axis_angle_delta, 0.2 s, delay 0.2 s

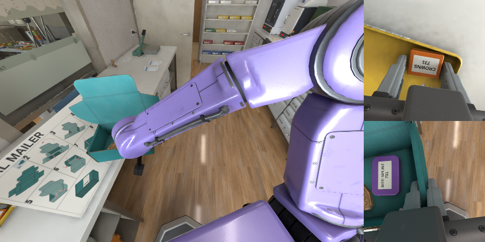R 432 1 202, 56 -10 -82, -18 -98 0, 13. L 400 619 22, -4 -21 -98, -98 18 1, 56. Base. Camera 126 -25 598, 65 -22 -73, -32 -95 0

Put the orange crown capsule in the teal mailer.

right position: 0.0 0.0 0.1; rotation: 0.82 -0.58 -0.01 0.3; gripper: 0.0
left position: 0.0 0.1 0.7; gripper: 4.6
